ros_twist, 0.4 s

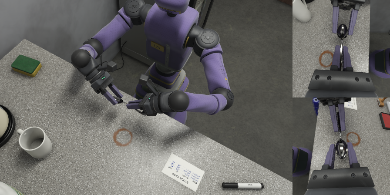R 451 -6 1004, 13 85 -52, 94 6 33, 28. L 447 52 1006, 24 -81 -54, -94 -6 -33, 6. Camera 803 267 1786, -45 -21 -87, -50 86 6

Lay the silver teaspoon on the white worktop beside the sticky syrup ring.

right_twist: {linear: {x: 0.000, y: 0.000, z: 0.000}, angular: {x: 0.00, y: 0.00, z: 0.00}}
right_gripper: {position: 0.025}
left_twist: {linear: {x: 0.000, y: -0.001, z: 0.001}, angular: {x: 0.01, y: -0.01, z: -0.01}}
left_gripper: {position: 0.019}
